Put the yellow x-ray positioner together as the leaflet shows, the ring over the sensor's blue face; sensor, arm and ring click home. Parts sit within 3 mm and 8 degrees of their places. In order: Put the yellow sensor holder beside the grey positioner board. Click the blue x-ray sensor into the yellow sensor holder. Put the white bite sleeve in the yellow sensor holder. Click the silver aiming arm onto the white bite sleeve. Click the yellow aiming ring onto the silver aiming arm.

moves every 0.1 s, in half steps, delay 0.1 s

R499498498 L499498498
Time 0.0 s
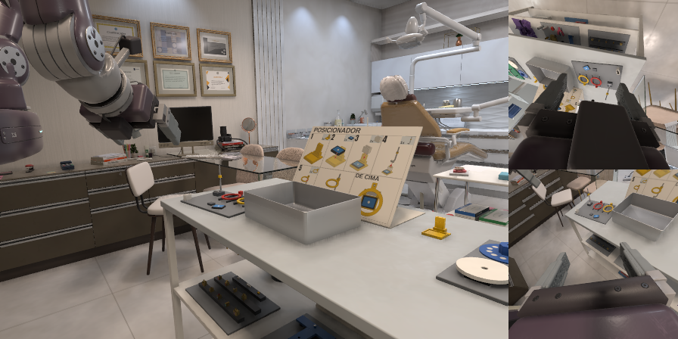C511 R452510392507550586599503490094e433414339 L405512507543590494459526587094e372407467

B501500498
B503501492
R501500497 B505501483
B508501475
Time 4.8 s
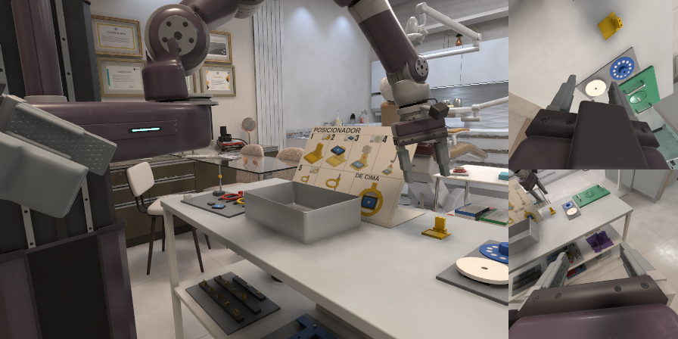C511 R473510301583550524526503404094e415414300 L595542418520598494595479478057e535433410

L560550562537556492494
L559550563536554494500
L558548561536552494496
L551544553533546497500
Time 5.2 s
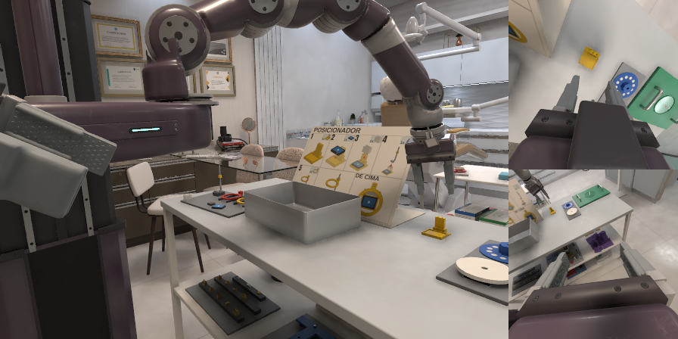C511 R473510301583550524526503404094e415414300 L608553431524596510577487437047e542450412

L539538542527536498500
L525530527519524500500
L514524515511514498500
L506516506505506497500
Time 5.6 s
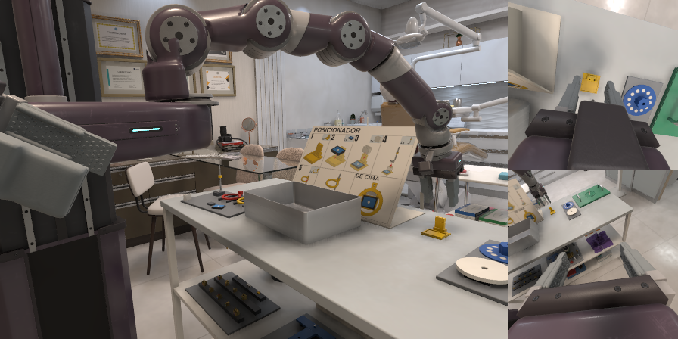C511 R473510301583551524526503404094e415414300 L616562439528594520559500419047e544468413

L502508503
L498502501502500499500
hold
hold
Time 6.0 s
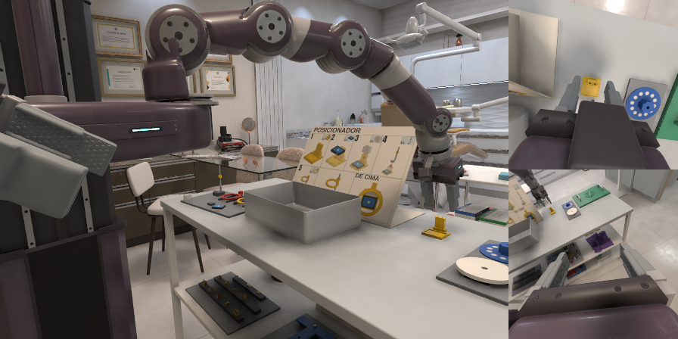C511 R473510301583550524526503404094e415414300 L617564439529594521558500418047e544470413

hold
hold
L496496500
L495494499
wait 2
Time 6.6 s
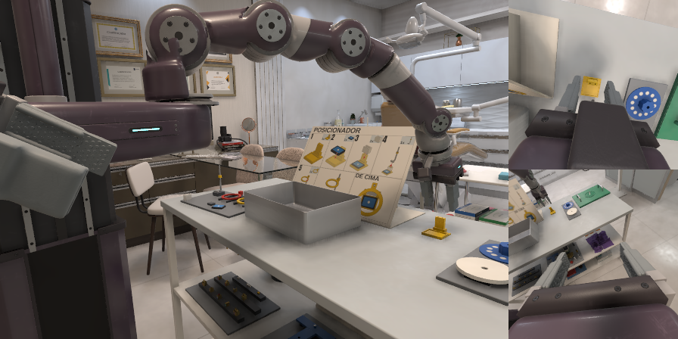C511 R473510301583550524526503404094e415414300 L616563439529593521558500419047e544469413

hold
hold
L497512499
L497528499
L498536497499500498500
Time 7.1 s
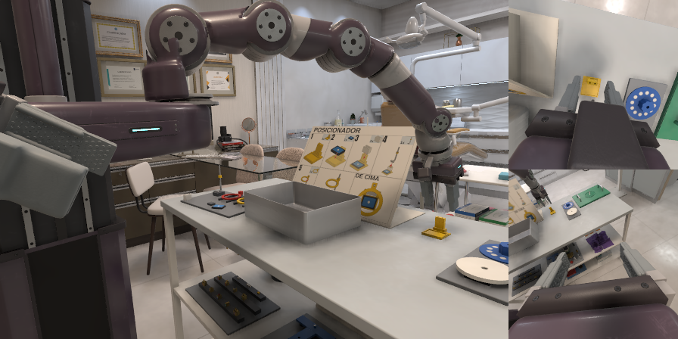C511 R473510301583550524526503404094e415414300 L616565439529594521558500419047e544473413

L498538497
L497532499
L496520500
L498510501
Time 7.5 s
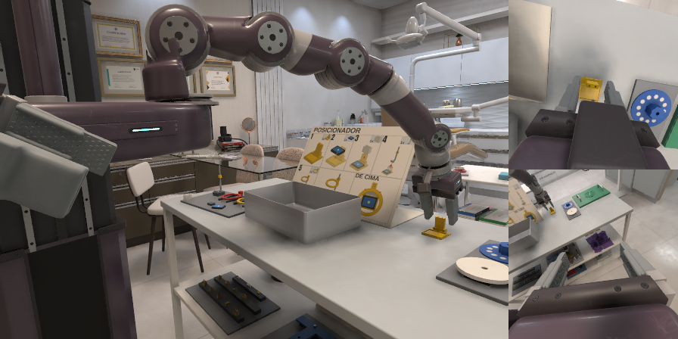C511 R473510301583551524526503404094e415414300 L616573438529594520558500419047e544479413

L498506501
L497502499
hold
hold
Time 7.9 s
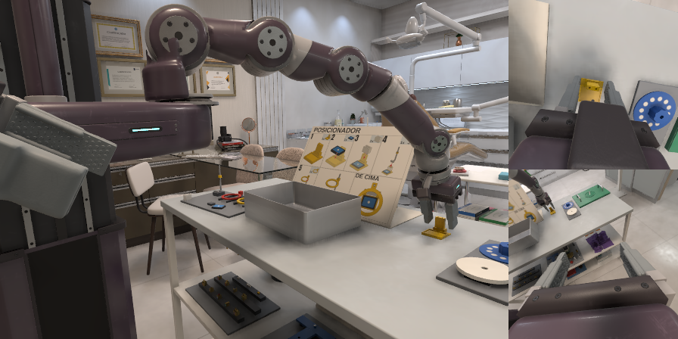C511 R473510301583550524526503404094e415414300 L616575438529593520558500419047e544482413

L498496501500500500460
L498496501500500500460
L497498499500500500460
hold
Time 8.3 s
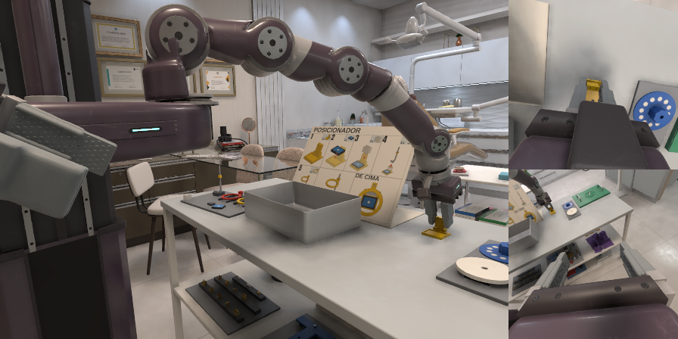C511 R473510301583550524526503404094e415414300 L617575439529593520558500419021e544482413

hold
hold
L496482500
L495462499
L490434499
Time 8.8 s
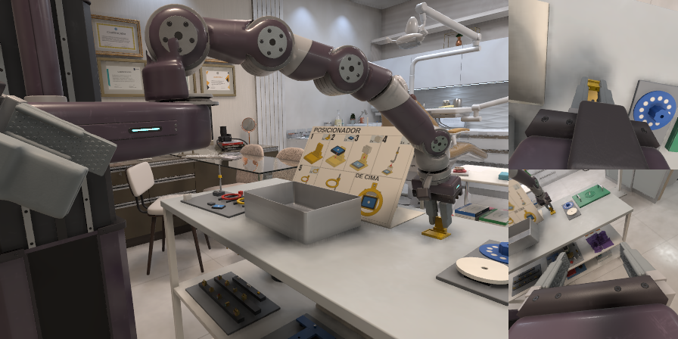C511 R473510301583550524526503404094e415414300 L616574438529594520558500418021e544481413

L475420494
L453416488498500501500
L430422481
L411438476
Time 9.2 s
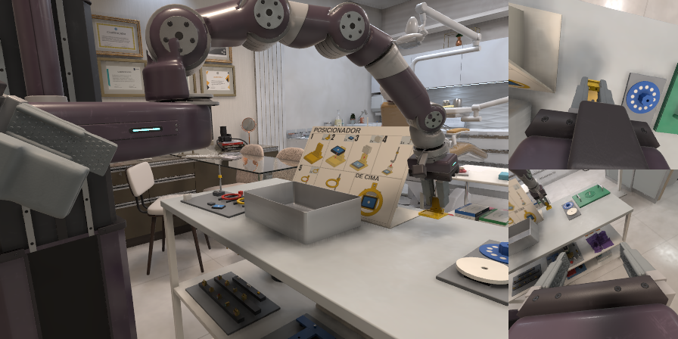C511 R473510301583550524526503404094e415414300 L610557437530593520558499418021e542453412

L405454473
L406464475498500504500
L414470477
L433476482
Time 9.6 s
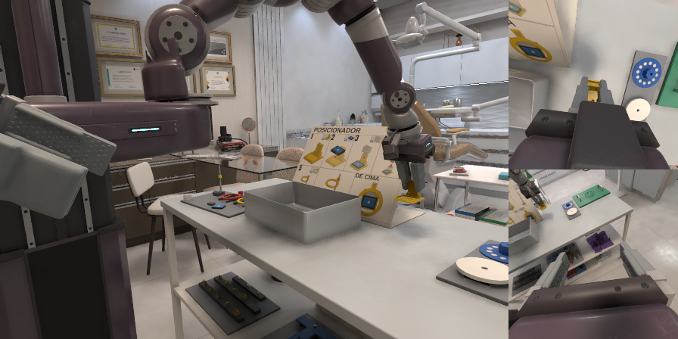C511 R473510301583550524526503404094e416414300 L593548432530593519558499418021e535439410

L452484487
L474492492
L489496497
hold
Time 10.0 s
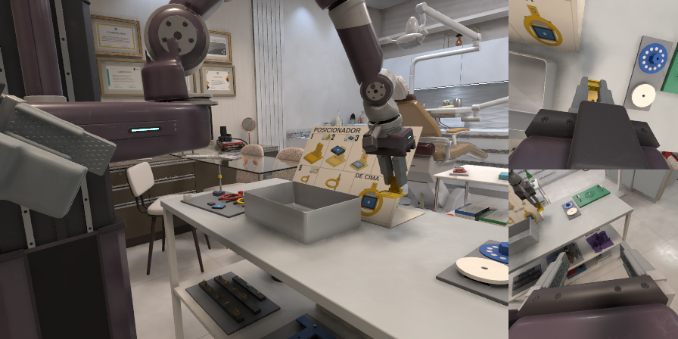C511 R473510301583550524526503404094e416414300 L582545429529594519558499418021e529432409

hold
hold
B496498507
B490494519
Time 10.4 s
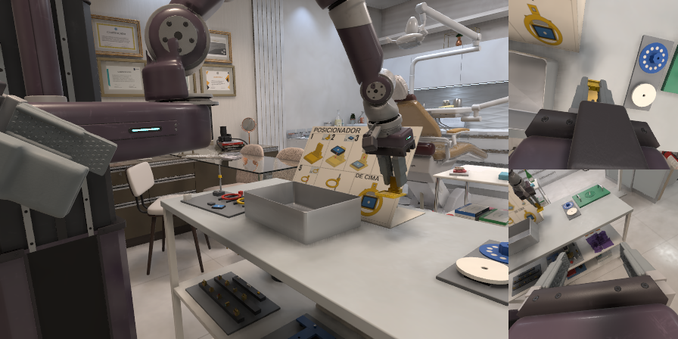C511 R473510301583551524526503404094e415414300 L582545429528594519558499418021e528432410

B484490532
B478486544
B472482554
B467478563
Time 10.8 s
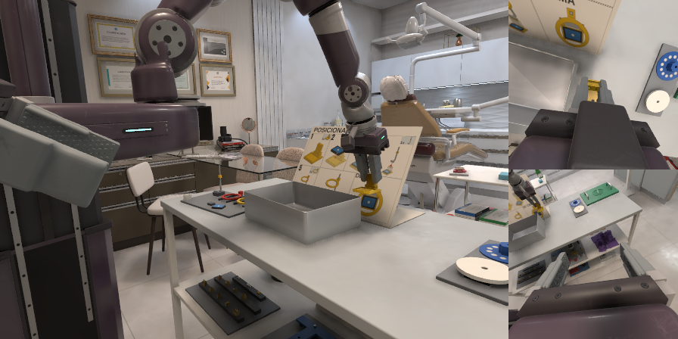C511 R471510309580551533537503407094e414414302 L566545448526594522566499425021e511432425

B464476570
B463475574
B462474576
B463475575
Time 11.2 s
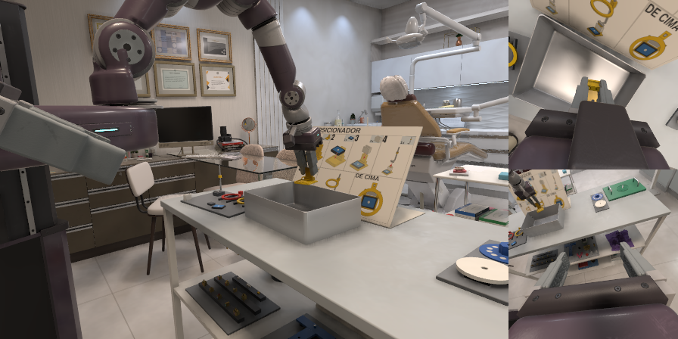C511 R466510322572550547553503415094e411414304 L534545476522594526579499439021e488432441

B465476570
B468478564
B472482556
B477486545
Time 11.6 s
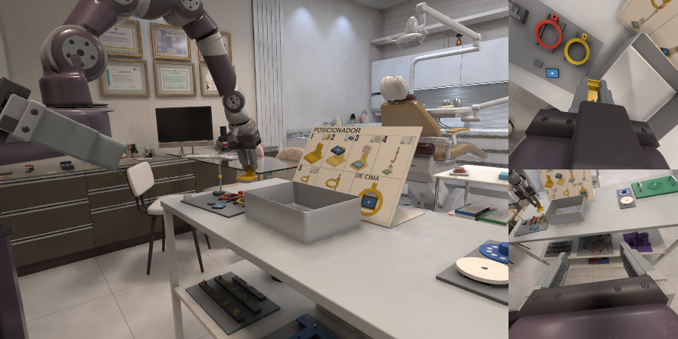C511 R457509335561550561570503428094e408414306 L491545500516594530590499457021e454432456

L504500500 B483489533
B490493520
L503500498501500502500
hold
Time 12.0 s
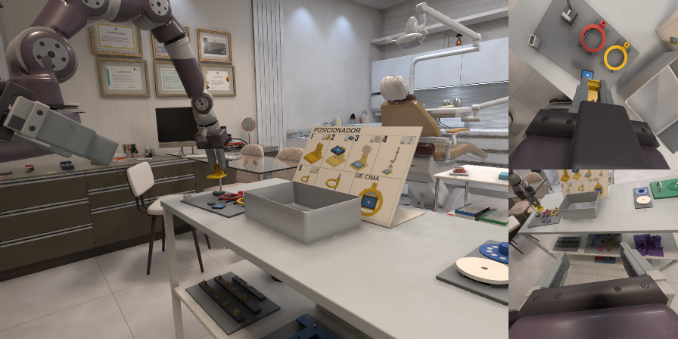C511 R452509341554550567577503436094e406414307 L468545508513594532594498466021e436432461

hold
hold
hold
hold
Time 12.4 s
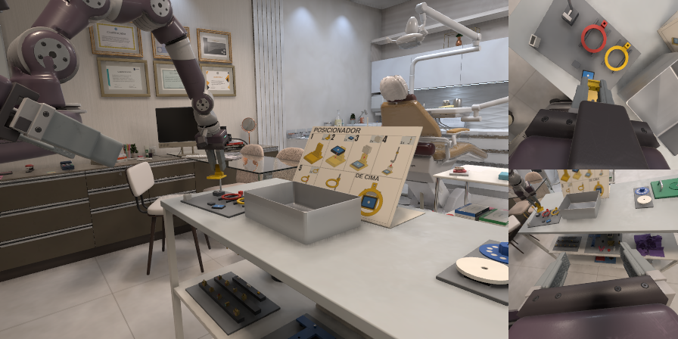C511 R453510341554551567577503436094e406414307 L469545509512594532594500466021e436433461

hold
hold
L506506480500502500500
L512516458500504500500
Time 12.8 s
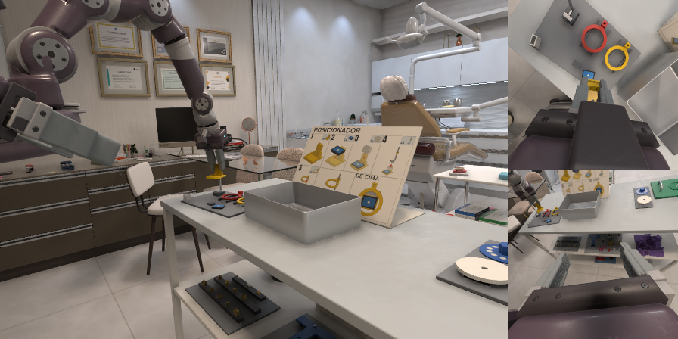C511 R452510341554550567577503436094e406414307 L469545508512594532594499466021e436433461

L521526431502506499500
L530536410502508499500
L532546399502508499500
L532554399500508500500
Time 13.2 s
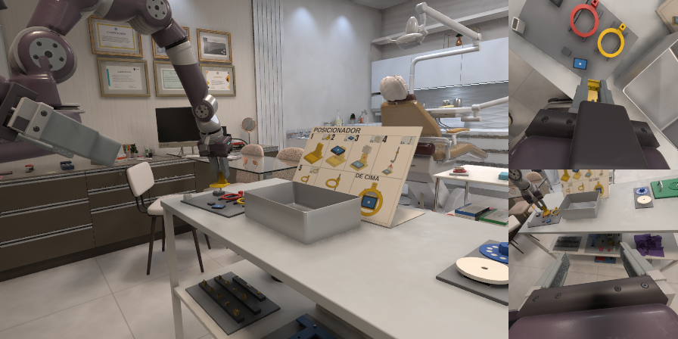C511 R452510341554551567577503436094e406414307 L474551495513594533593500463021e438438452

L526568419500508500500
L517580443
L507572470
L501556490499502498500
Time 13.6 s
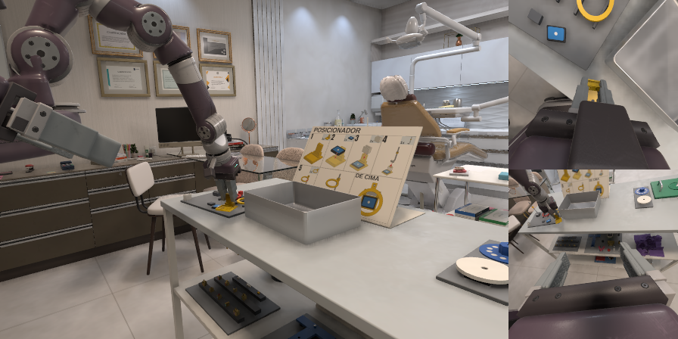C511 R453510340554550567577503436094e406414307 L480566478514594532591501458021e441452441

L497538499
L498522501
L498508501
L497504499500500500525
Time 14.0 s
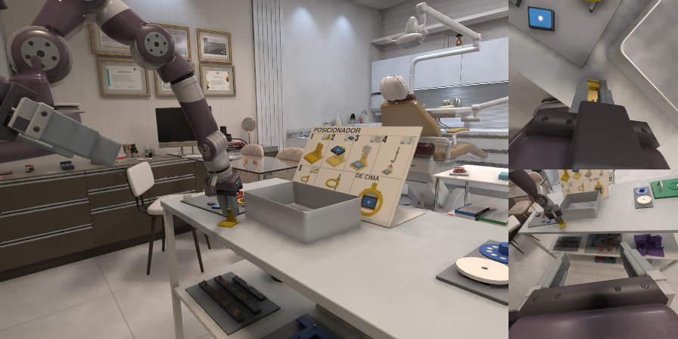C511 R452510341554550567577503436094e406414307 L480575476515594532591500458021e442461441

L497504499500500500500
L501500502
hold
hold
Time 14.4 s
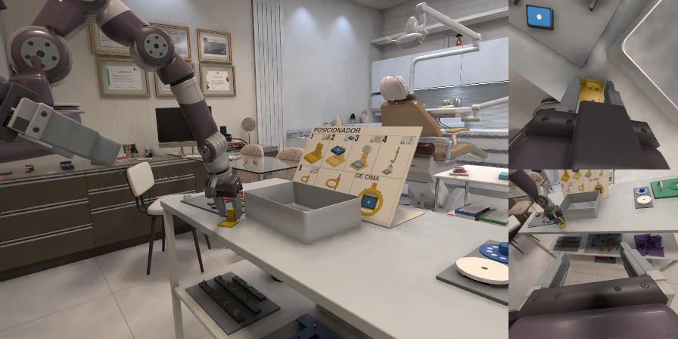C511 R453510341554550567577503436094e406414307 L480576476515594532591500458046e441461441

hold
L499478498
L498454501
L495428508
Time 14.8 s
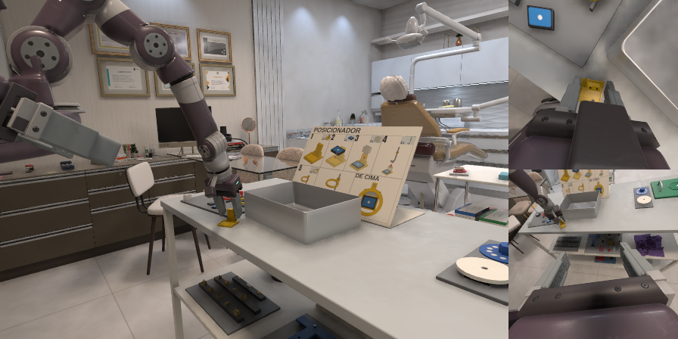C511 R453510341554550567577503436094e406414307 L480573476515594532591500458046e441457440

L491412520500498500503
L478428553500496500500
L467462585498494501500
L461496605499494503500
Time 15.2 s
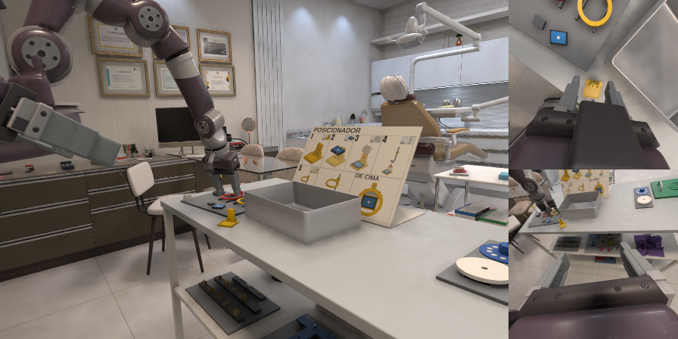C511 R452510340554550567577503436094e406414307 L478559482515593532591500459049e439446443

L461520605499494503503
L465528593500494500500
L471526576500494500500
L479522550
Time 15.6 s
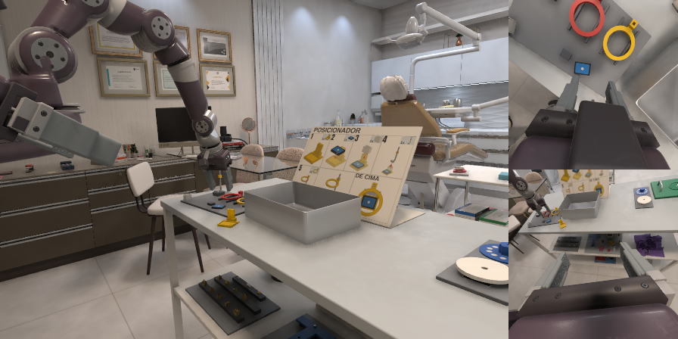C511 R453510341554550567577503436094e406414307 L470562505513594532593500463052e438449462

L489520528
L496516512
L498510504
hold
